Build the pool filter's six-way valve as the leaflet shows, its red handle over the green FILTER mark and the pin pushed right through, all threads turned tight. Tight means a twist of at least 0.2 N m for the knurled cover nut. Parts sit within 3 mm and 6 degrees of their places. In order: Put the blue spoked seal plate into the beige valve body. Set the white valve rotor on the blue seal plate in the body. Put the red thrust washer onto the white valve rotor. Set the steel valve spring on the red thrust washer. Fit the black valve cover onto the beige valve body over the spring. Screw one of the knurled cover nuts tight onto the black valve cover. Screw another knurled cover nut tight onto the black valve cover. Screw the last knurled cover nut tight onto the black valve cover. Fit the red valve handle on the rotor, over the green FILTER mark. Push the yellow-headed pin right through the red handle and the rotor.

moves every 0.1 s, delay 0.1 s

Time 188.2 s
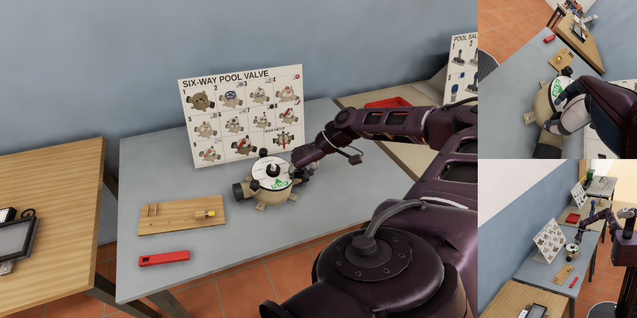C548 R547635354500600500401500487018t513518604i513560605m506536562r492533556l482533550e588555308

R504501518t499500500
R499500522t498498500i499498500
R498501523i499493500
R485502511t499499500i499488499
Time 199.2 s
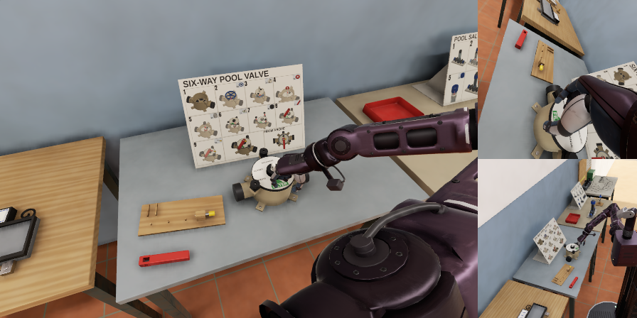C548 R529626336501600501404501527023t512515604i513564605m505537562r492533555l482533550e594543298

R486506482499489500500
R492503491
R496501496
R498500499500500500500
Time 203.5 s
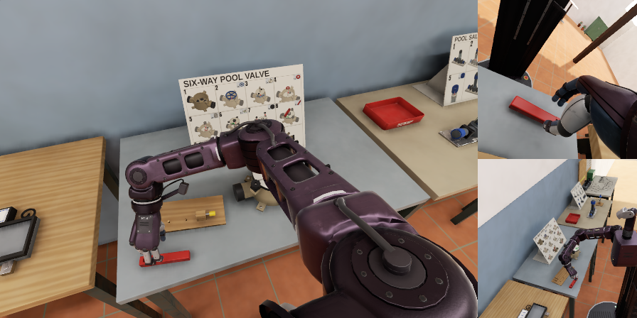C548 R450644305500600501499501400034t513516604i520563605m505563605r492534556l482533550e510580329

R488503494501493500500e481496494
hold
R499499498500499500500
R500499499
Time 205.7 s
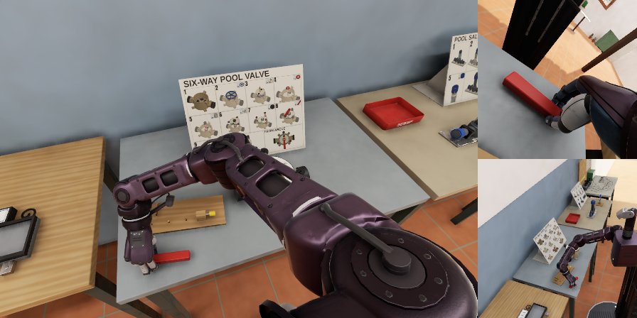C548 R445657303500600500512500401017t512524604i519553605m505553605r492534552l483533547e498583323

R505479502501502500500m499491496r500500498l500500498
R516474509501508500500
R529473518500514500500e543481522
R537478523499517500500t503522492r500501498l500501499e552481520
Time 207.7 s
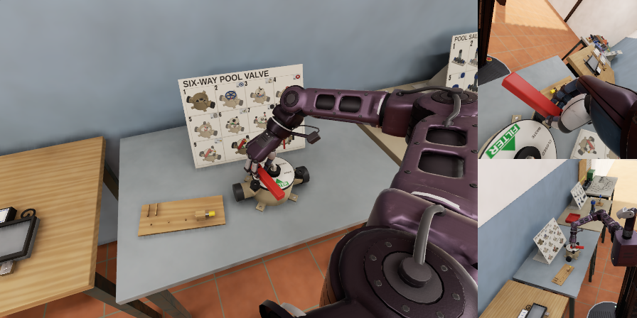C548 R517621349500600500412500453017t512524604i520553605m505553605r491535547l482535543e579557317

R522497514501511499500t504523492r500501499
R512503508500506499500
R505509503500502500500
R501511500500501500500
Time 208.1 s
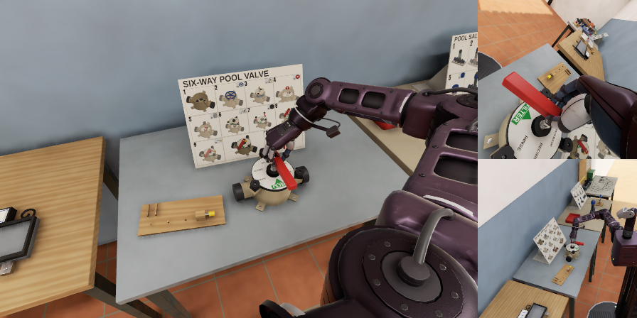C548 R527620356501600501405501468017t513524604i520553605m505553605r491536547l482535543e583556314

R499510499
R499506499
hold
hold
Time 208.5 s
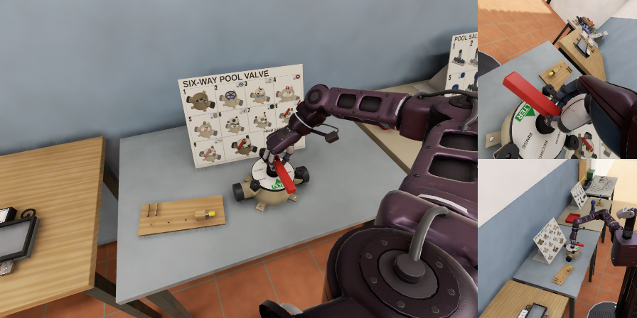C548 R528624356500600500405501469017t513524604i520553605m505553605r491536547l482535543e582557314

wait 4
R500499499
hold
hold
hold
R499500499
R499501499500499500500
R499502499
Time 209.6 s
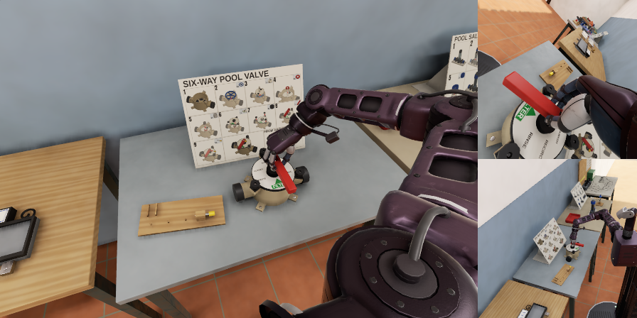C548 R528624356500600501405501469017t513524604i520553605m505553605r491536547l482535543e582557314

R499503499500499500500
R499503499
R499503500
R499503500
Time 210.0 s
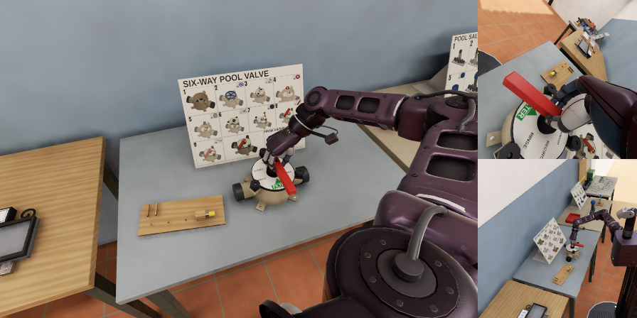C548 R528626356500600501405500467017t513524604i520553605m505553605r491536547l482535543e582557314

R499504499
R499505499
R499505499
R499504499
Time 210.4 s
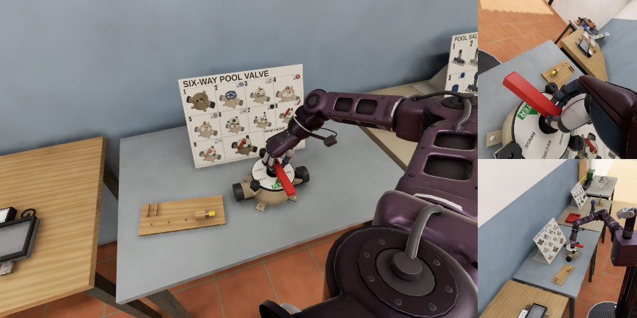C548 R528628356500600501405500467017t514524604i520553605m505553605r491536547l482535543e581558315

R499504499t502523491m500492497
R500504499
R500504499
hold
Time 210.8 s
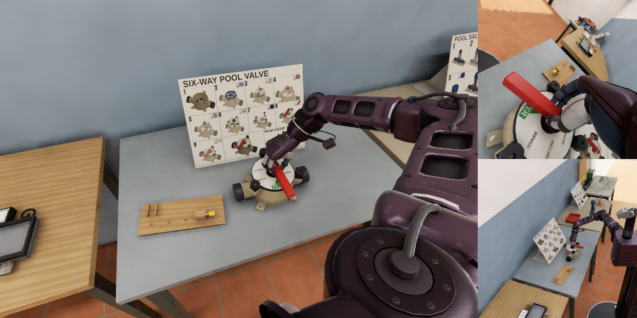C548 R528630356500600501405500467017t513524604i520553605m505553605r491536547l482535543e581559315

hold
hold
Rt501511497i499494498m500495498
Rt500499500i500499500m500499500
Rt500498500i500502500m500502500
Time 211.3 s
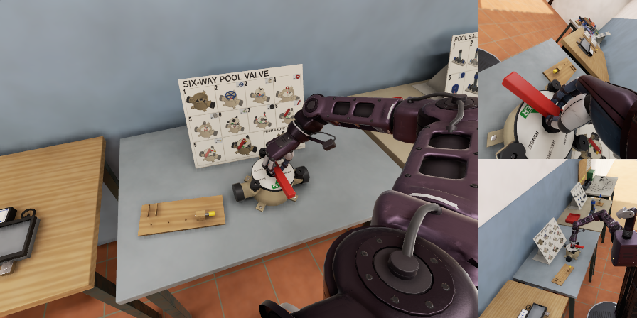C548 R528631356500600501405500467017t513524604i521553606m506554605r491536547l482535543e581559316

Rt500496500i500504500m500504500
Rt500493500i500510500m500509500r500500501l500500501
Rt500493500r500498505l500499503
Rt500496500i499505500r500499504
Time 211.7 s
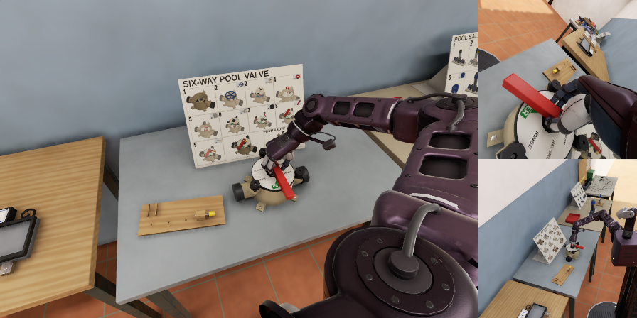C548 R528631356500600501405500467026t513520604i521558606m506558605r491536547l482535543e581559316

R499499499m500501500r500498504l501498505
R499494499r500500504l500500503
R499485498
R499480490500503500500r500501503l500500501
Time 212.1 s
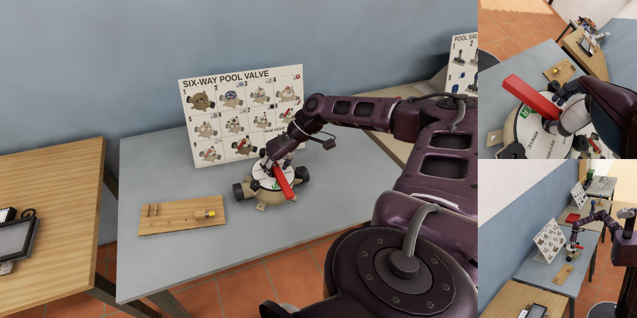C548 R528630356500600501405500468035t513516604i520563606m506563605r491534552l482533548e581558315

R498480474500509500500r500500502l501499502
R498486460500513499500
R498496452500516500500e527491467
R497506449500517500500
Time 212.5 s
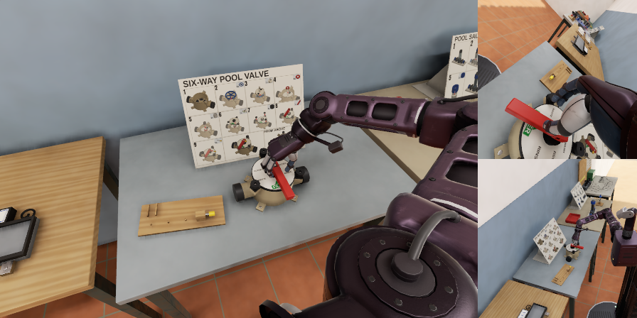C548 R527622346501600501402501479035t513516604i520563606m506562605r492534555l482533550e589554307

R497512451500517500500e519492471
R497513456499515501500e513494477
R496510465499512501500
R497507477499508500500
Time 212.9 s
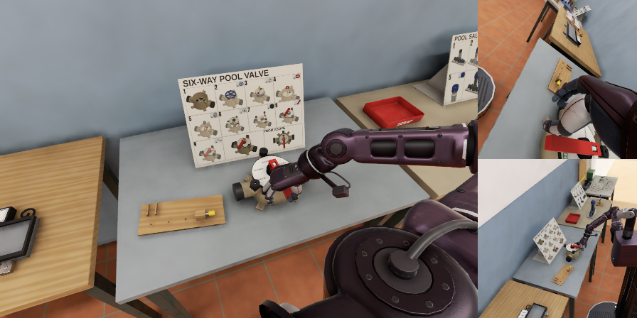C548 R526626326501600501400501504035t513516604i520563606m506562605r492534555l482533550e597551294

R498503490
R498501497
hold
hold
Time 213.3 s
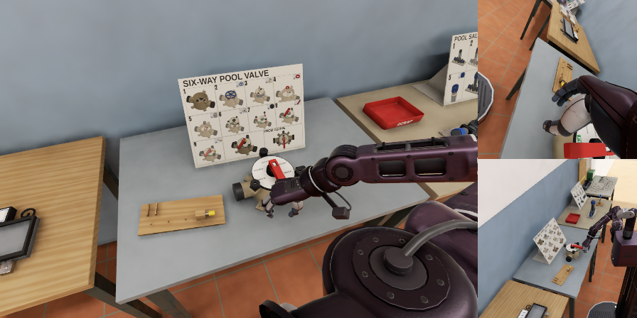C548 R526628320501600500401501511035t513516604i520563606m506562605r492534555l482533550e598549292

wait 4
R498500500i500501500
Rt500495501i499507501m499494497
R499500500t500486501i497516501m499479483
Rt500478500i496520500m499476469
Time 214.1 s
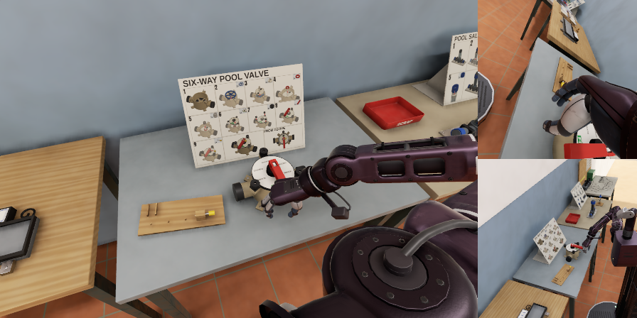C548 R526628320501600500401501511036t513515605i520565606m505561605r492534555l482533550e598549293

Rt500479498i495519497m500482464
Ri497512497m500492476
Ri497506498m501499488
Rt500497499m500500494
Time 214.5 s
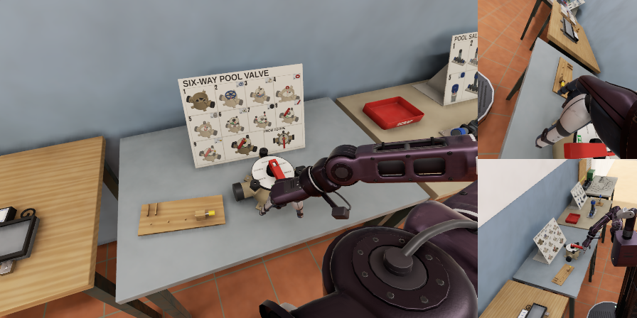C548 R526628320501600500401501511057t513492604i515587605m505537568r492534555l482533550e598549292

hold
R497501500500502500500t500515501i499490501m500500498
R493502501500505499500t500517501i499488501
R487503503500509497500i500488501
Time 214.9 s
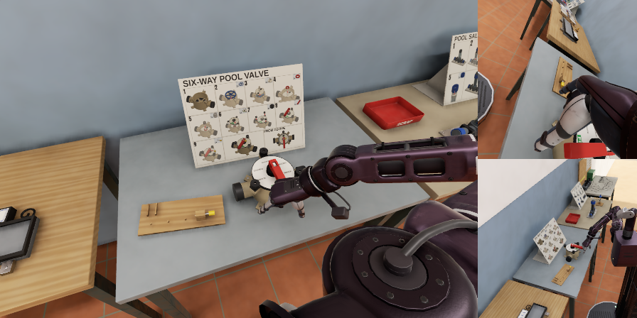C548 R526628320501600500401501512057t513492604i513587604m505537562r492534555l482533550e598549293

R482505505499513496500t500512500i500487500
R478506506499516496500t500514500i500487500
R477506507499518496500t500513500i500488500
R477506507499518497500t500504500i500489500
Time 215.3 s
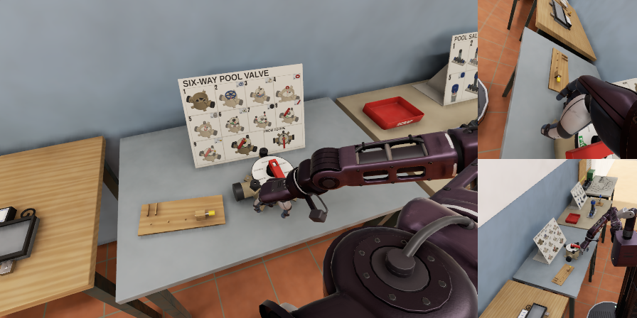C548 R520630321505600498404506526033t513509604i513572605m505537562r492534555l482533550e594553300

R476505507499519497500t500501500i500495500
R476506507499519496500t500501500i500495500
R477506507498518496500t500503500
R478506507498518497500t500503499i500495499
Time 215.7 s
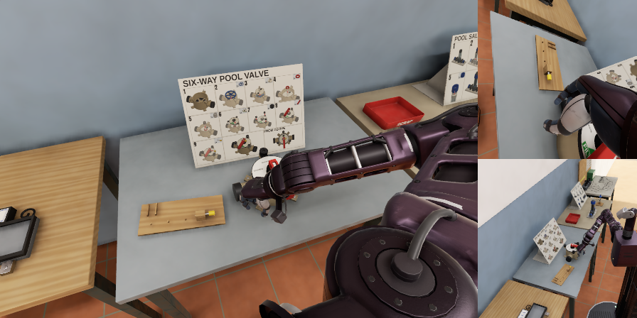C548 R509633325510599494417512554019t513517605i513561605m505537562r492534555l482533550e585558311

R478506507498518497500t500502500i500499500e472508523
R477506507497519497500t501506499i501493499m500500499r500500499e469507523
R478506507497518497500t500500501i500501500m500499500r500499500e469507520
R478506506497518497500t500499500m500500501r500499500e469509517
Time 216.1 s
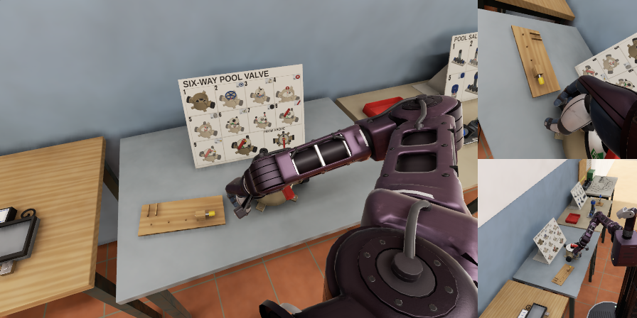C548 R500636328512598486435518574014t513521604i513557605m505537562r492534555l482533550e572562322

R478506506497518498500m500500501r500500501e471507515
R478507507497518498500
R479506507497518498500r500501500
R479506506496517499500
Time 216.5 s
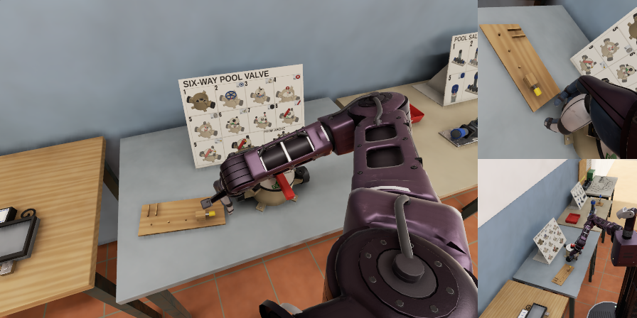C548 R491639331511597478459524588015t513520604i513558605m505537563r492533556l482533550e559566329

R481506505497515499500
R484505504497513499500
R488503503498510499500e484501504
R493501502499506500500e490497503
